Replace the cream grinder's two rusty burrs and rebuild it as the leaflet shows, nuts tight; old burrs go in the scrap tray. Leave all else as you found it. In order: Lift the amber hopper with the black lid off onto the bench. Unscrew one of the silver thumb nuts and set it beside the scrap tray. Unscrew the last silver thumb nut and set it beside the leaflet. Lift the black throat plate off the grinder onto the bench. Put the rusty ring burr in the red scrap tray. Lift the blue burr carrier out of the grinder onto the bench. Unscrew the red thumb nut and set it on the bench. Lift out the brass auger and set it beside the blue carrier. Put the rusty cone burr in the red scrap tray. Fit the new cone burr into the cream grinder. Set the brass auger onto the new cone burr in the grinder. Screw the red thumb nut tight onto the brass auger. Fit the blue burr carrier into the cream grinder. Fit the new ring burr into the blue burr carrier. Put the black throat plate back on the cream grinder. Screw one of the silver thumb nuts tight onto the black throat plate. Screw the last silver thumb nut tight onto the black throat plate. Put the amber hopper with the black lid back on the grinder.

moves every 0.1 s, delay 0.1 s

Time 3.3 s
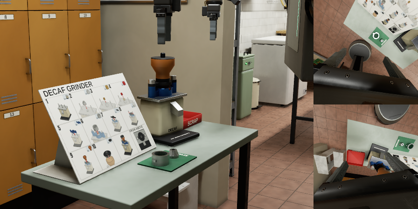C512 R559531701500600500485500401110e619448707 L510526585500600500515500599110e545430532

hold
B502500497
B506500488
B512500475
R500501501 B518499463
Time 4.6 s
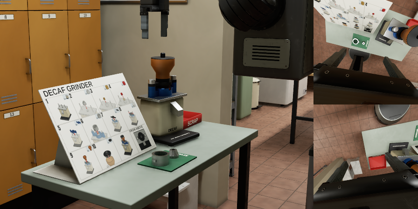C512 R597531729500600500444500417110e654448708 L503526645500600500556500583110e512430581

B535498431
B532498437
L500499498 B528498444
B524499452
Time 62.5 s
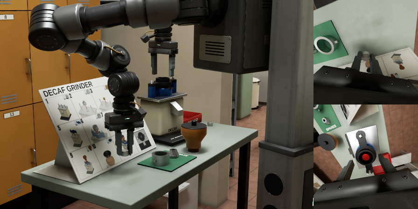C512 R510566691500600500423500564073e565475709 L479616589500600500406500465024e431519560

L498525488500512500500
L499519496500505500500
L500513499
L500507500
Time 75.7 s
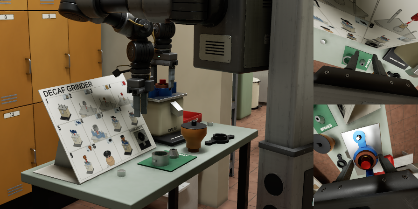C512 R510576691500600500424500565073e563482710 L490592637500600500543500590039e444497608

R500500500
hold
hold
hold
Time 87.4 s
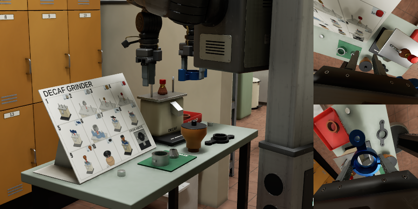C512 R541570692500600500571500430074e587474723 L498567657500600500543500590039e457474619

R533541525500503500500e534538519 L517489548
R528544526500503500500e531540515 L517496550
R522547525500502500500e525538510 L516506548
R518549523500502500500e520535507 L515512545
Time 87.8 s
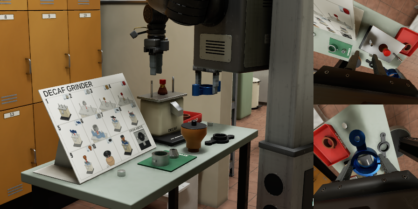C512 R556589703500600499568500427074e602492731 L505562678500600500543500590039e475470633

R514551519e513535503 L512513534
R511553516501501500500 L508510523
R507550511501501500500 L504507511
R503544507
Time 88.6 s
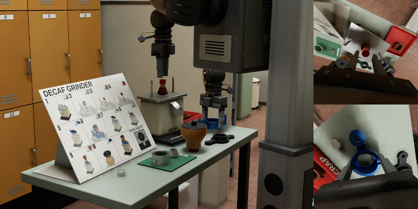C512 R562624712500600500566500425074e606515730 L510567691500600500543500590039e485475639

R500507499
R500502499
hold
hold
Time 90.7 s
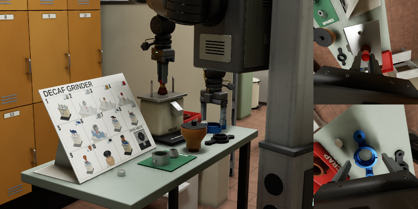C512 R562615712500600500569500428092e607507732 L510573691500600500439500579024e483482640

R500484500500465500460 L500499500500435500500e498500499
R499488500500466500460 L500499501500435500500e501497500
R500492500500475500460e500495500 L500499501500435500500
R500496500499487500463e503501500 L499499501500435500500e500501500
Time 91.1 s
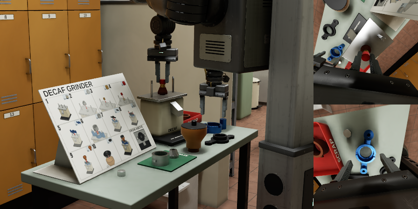C512 R562610712500600500592500461067e606502732 L510573691500600500400500502024e483483640

L499499501500435500500e501497500
L499499501500435500500e499497499
L499499501500435500500e500499500
L499499500500435500500e501497500
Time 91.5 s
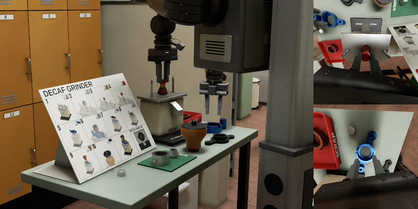C512 R562609712500600499595500468038e607503732 L510572691500600500437500423024e483483640

L499499500500436501500
L499499500500436501500e502500501
L499499500500436500500e501497500
R500500499 L499499500500436500500e501497500
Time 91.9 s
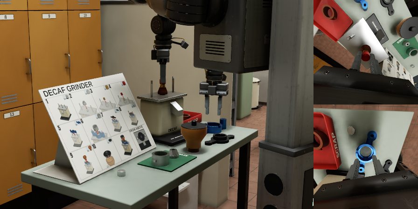C512 R562609712500600499595500468038e607503732 L510572691500600500521500402024e483482640

L499499500500436500500e501498500
L499499499500435500500e501497500
L499499499500439500510
L499499499500460500507
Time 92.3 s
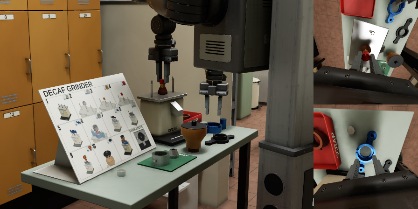C512 R562609712500600499595500468038e607503732 L510572692500600500589500454024e483483640

L499499499500482500500e500500500
hold
L501500500500504500500
L501501500500526500500
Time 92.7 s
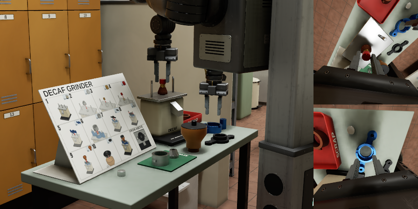C512 R562609712500600499595500468038e607503732 L510572691499600500598501478031e483482640

L500500500500548500500
L500500500500561500500
L500499499500565500500e508482500
L500500499500565500500
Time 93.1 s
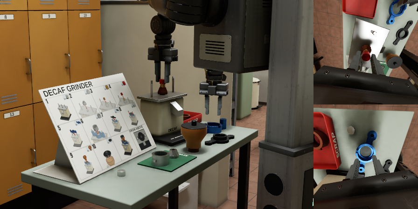C512 R562609712500600499595500468038e607503732 L510572692500600500564500423031e485478640

L500499500500564500500
L500500500500564500500e506490500
L500500500500565500500e503495500
L500500500500564500500e502497500
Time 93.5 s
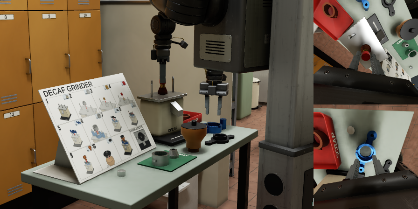C512 R562609712500600499595500468038e607503732 L510572692500600500481500402031e488473640

L500500500500565500500e501499500
L500499500500565500500e498501499
L500500500500564500500e498501499
L500500500501564500500e500499500
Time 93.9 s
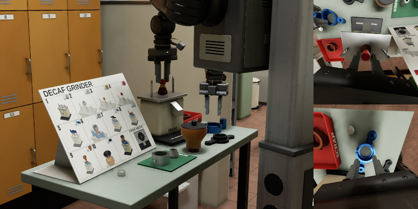C512 R562609712500600499595500468038e607503732 L510572691500600500411500454031e488473640

L500500500500564500500e500500500
L500499499500565500500e499501500
L500500499500565500500e499501500
L500500500500564500500e500500500
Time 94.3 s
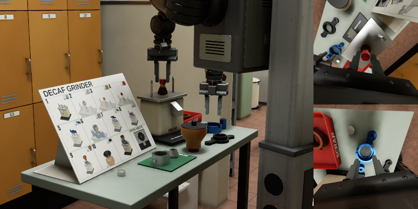C512 R562609712500600499595500468038e607503732 L510572691500600500409500541031e488473640

L500500500500564500500e501499500
L500500500500564500500e501499500
L500500500500565500500e499502500
L500500500500564500500
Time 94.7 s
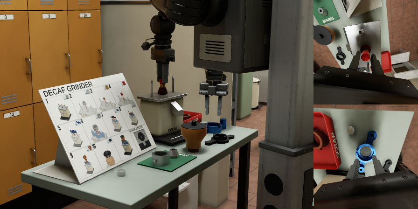C512 R562609712500600499595500468038e607503732 L510572692500600500474500597031e488473640

L500500499500561500487
L500499499500539500500
L501499499500516500500
hold
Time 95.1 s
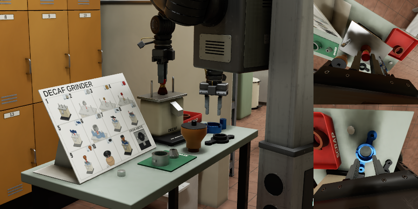C512 R562609712500600499595500468038e607503732 L510572692500600500541500591024e490470640

hold
hold
L500499500500475500490
L500499500500450500500
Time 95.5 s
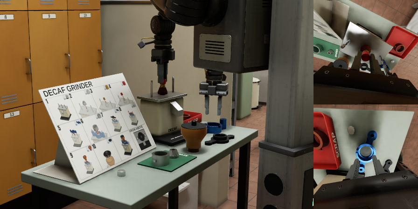C512 R562609712500600499595500468038e607503732 L510572692500600500539500592024e489471640

L500499500500437499500
L500499500500435499500
L500499500500435499500
L500499500500435500500
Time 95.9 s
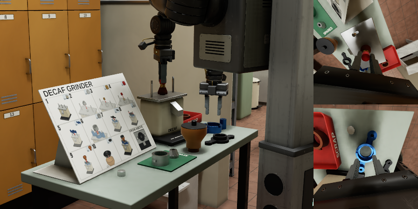C512 R562609712500600499595500468038e607503732 L510572691500600500457500590024e485477640

L500499500500435500500
L500499500500436500500e497511501
L500499501500435500500e496507499
L500499501500435500500e499503500
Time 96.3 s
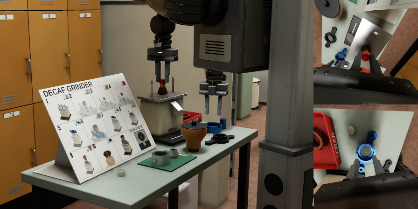C512 R562609712500600499595500468038e607503732 L510572691500600500403500522024e483482640

L499499501500436500500e500500500
L499499501500436500500e501498500
L499499501500435500500e501497500
L499499501500435500500e501497500
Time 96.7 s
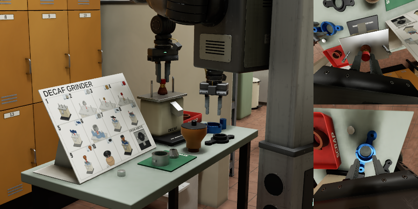C512 R562609712500600499595500468038e607503732 L510572691500600500421500438024e483482640

L499499500500435500500e501497500
L499499500500435500500e501498500
L499499500500435500500e500500500
L499499500500436500500e500500500
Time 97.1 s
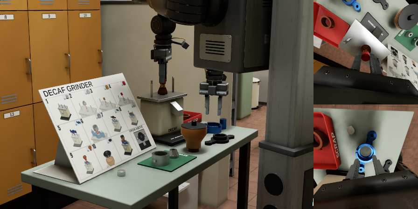C512 R562609712500600499595500468038e607503732 L510572691500600500500500400024e483482640

L499499500500436500500e500500500
L499499500500435500500e501498500
L499499499500435500500e500499500
L499499499500439500510e500499500
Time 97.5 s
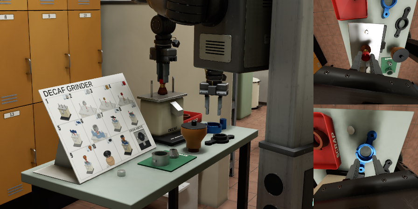C512 R562609712500600499595500468038e607503732 L510572692500600500578500437024e483482640

L499499499500460500507
hold
hold
L500500500500504500500
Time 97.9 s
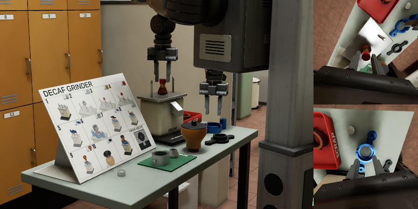C512 R562609712500600499595500468038e607503732 L510572691500600500598500480031e483482640

L500500500500525500500e504490500
L500500500500548500500
L500500500500561500500
L501500499500564500500
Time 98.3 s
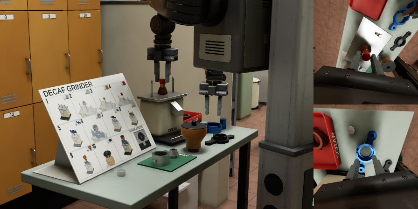C512 R562609712500600499595500468038e607503732 L510572691500600500580500440031e485478640

L500499500500565500500e510482500
L500500500500565500500e508486500
L500499500500564500500e505492500
L500500500500564500500e500498499
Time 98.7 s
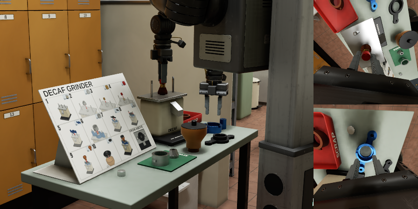C512 R562609712500600499595500468038e607503732 L510572691500600500504500400031e488473640

L500500500501565500500e498500499
L500500500501564500500e497501499
L500500500500564500500e500500500
L500500499500565500500e501498500
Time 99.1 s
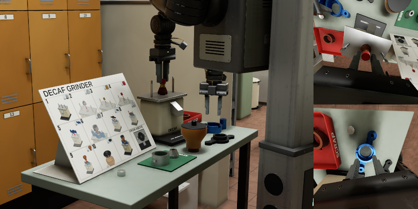C512 R562609712500600499595500468038e607503732 L510572692500600501425500434031e488473640

L500499500500565500500e500500500
L500499500500564500500e499501500
L500500500500564500500e500500500
L500500500500565500500e501499500
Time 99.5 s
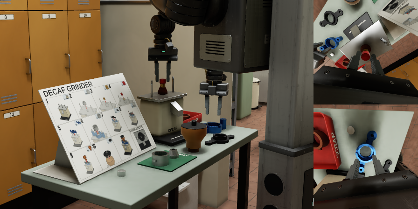C512 R562609712500600499595500468038e607503732 L510572692500600500402500518031e488473640

L500500500500565500500e499500499
L500500500500565500500e499500499
L500500499500565500500e499501500
L500500499500564500500e499499499
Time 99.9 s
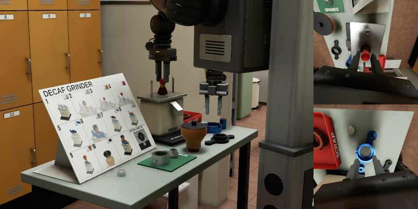C512 R562609712500600499595500468038e607503732 L510572692500600500453500588031e488473640

L500500500500564500500e501499500
L500500500500560500487
L500500500500539500500
L500499499500516500500
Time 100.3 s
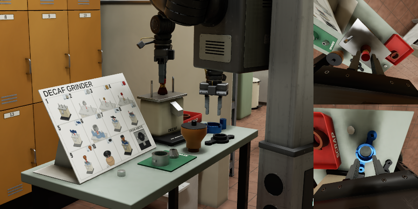C512 R562609712500600499595500468038e607503732 L510572692500600500535500594024e489471640

hold
L501499499500496500500
L501499499500475500491
L501499499500452500500
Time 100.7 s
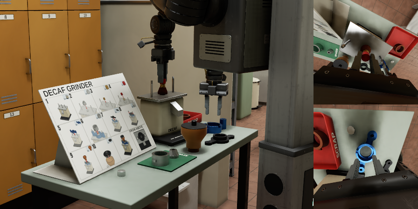C512 R562609712500600499595500468038e607503732 L510572692500600500536500593024e489472640

L501499500500438499500
L501499500500435499500
L501499500500434499500
L501499500500434500500
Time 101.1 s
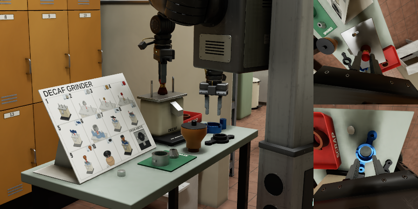C512 R562609712500600499595500468038e607503732 L510572691500600500467500594024e485476640

L500499501500435500500
L500499501500435500500e496510500
L500499501500434500500e500500500
L500499501500434500500e501498500
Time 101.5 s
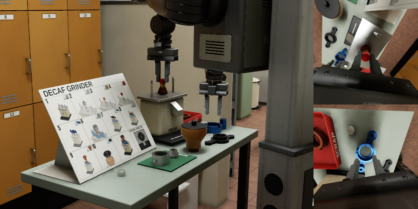C512 R562609712500600499595500468038e607503732 L510572691500600500406500533024e483482640

L499499501500435500500e500500500
L499499501500434500500e500500500
L499499501501435500500e498500499
L499499501500435500500e500500500
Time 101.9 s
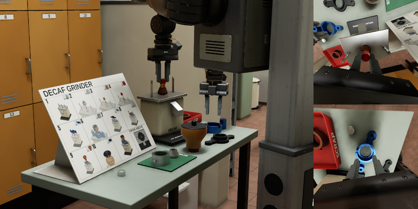C512 R562609712500600499595500468038e607503732 L510572691500600500416500446024e483482640

L498499501500435500500e501498500
L498499501500435500500e501498500
L498499500500435501500e499499499
L498499500500435501500e501498500
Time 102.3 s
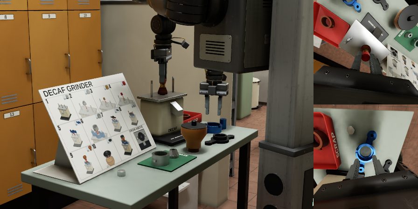C512 R563609712500600499595500468038e607503732 L510572691500600500501500400024e483482640

L498499500500434500500e500500500
L498499499500435500500e500499500
L498499499500436500500e500499500
L498499499500439500510e499502500
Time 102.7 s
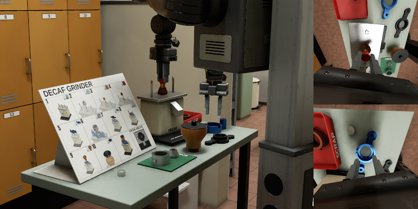C512 R562609712500600499595500468038e607503732 L510572692500600500579500438024e483482640

L499499499500460500507
L499499499500483500500
hold
hold
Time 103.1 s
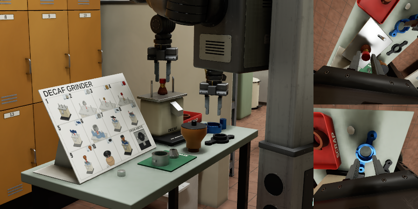C512 R562609712500600499595500468038e607503732 L510572691500600500598500480031e483483640

L500500500500500500500
hold
hold
L500500499500525500500
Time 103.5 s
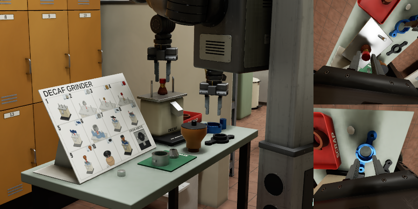C512 R562609712500600499595500468038e607503732 L510572691500600500598500480031e483483640

L500500500500550500500e505487500
L500500500500563500500
L500499500500564500500
L501499499500564500500e509482500
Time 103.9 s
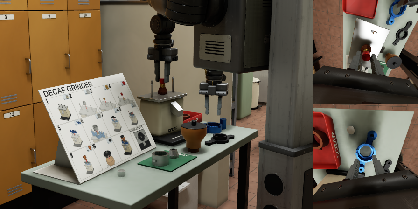C512 R562609712500600499595500468038e607503732 L510572692500600500565500424031e485478640

L500499500500564500500
L500500499500564500500e507488500
L500500500500564500500e502495499
L500500500501564500500e500497499
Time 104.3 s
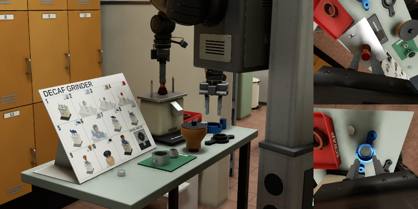C512 R562609712500600499595500468038e607503732 L510572691500600500482500402031e488473640

L500500500501564500500e500499500
L500500500500564500500e500500500
L500500500500564500500e499502500
L500500500500564500500e499500499
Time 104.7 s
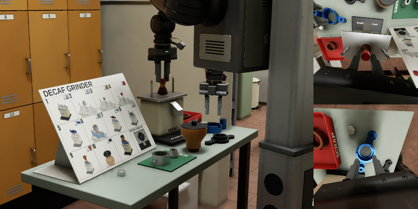C512 R562609712500600499595500468038e607503732 L510572691500600500412500452031e488472640

L500500500500564500500e499500499
L500499500500565500500e499501500
L500499499500564500500e499501500
L500500500501565500500e500499500
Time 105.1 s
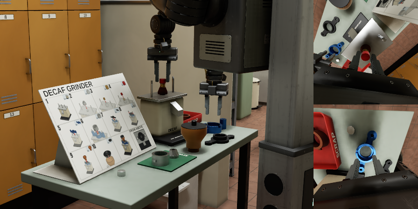C512 R562609712500600499595500468038e607503732 L510572692500600500408500539031e488473640

L500500500500564500500e502498500
L500500500500565500500e500500500
L500500499500564500500e499501500
L500500499500564500500
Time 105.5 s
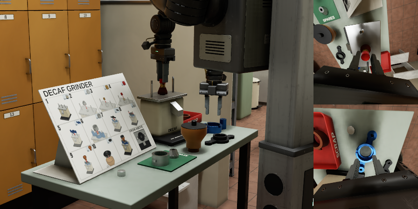C512 R562609712500600499595500468038e607503732 L510572691500600500472500596031e488472640

L500500500500561500487e506492500
L500499500500539500500
L500499500500517500500
hold
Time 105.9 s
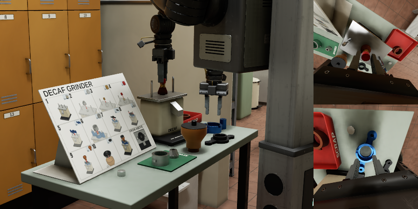C512 R562609712500600499595500468038e607503732 L510572691500600500539500592024e490470640

L500500500500496500500
L500500500500475500500
L500500500500452500500
L500500500500439500490
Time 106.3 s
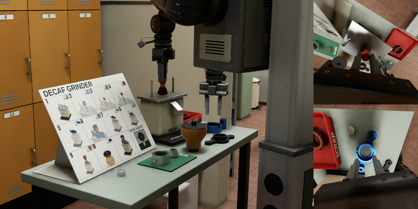C512 R562609712500600499595500468038e607503732 L510572691500600500520500598024e488472640

L500500500500437500500
L500500500500437500500
L500500500500437500500
L500500500500437500500
